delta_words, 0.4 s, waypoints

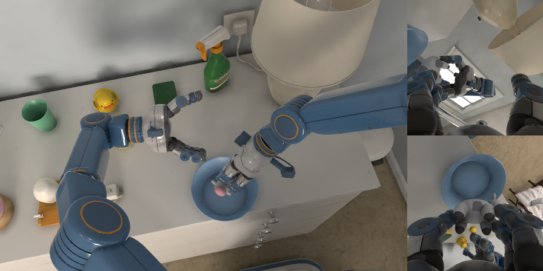R 34 758 268, -45 89 -9, -47 -33 -82, 51, tips 0 -37 116, 15 36 117, -15 36 118. L -58 713 351, 100 2 4, -2 -64 77, 112, tips 0 68 116, 15 -66 118, -15 -67 117. Camera 898, -5 91 42, 100 6 0

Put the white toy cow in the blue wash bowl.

R left 22 down 16 near 15 tipaway 4 ccw 4 tipright 19 close 15t500503499i500497500m500498500 L right 0 open 1t500500500i500500500m500500501
